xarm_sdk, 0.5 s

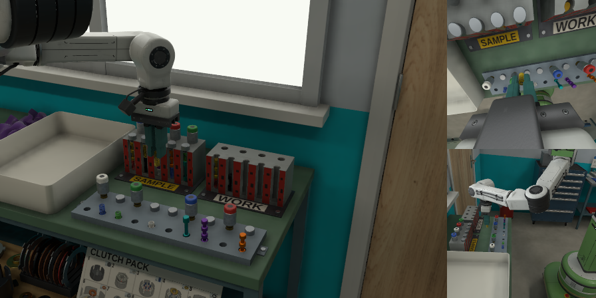R 745 81 945, 0 0 -100, -1 -100 0, 12. Base. Camera -131 -412 1434, 84 32 -44, 36 -93 2
arm.set_servo_cartesian([745.1, 80.6, 944.7, 180.0, 0.2, -0.5])
arm.set_gripper_position(111)
base.move(0.0, 0.0, 0.0)

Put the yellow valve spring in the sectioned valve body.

arm.set_servo_cartesian([823.4, -19.8, 960.5, 179.9, 0.0, -0.5])
arm.set_gripper_position(87)
base.move(0.2, -0.2, 0.0)
